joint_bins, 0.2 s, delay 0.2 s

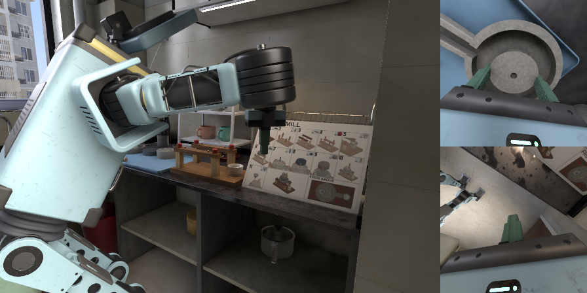R joints 143 71 -106 118 -81 92 -11, 433 -354 200, 1 -1 -100, 85 -52 1, 0. L joints 106 72 -97 39 103 -75 -87, 428 750 28, 0 0 -100, 80 60 0, 85. Torso joints 373. Base. Camera -155 -873 363, 62 76 -19, 78 -63 1

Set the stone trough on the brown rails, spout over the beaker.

128 129 128 128 128 128 127 0 132 132 129 136 124 125 132 174 128 128 128 128
